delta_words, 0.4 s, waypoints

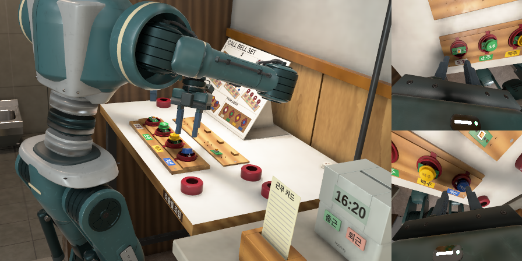R 6 486 1200, -9 96 -26, 92 -2 -39, 42. L -113 458 1438, 0 100 0, 2 0 -100, 36. Base. Camera 575, 3 37 93, 100 -7 0

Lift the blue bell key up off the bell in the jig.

R right 11 down 11 near 18 tipnear 1 ccw 3 tipleft 1 L right 0 B500500500
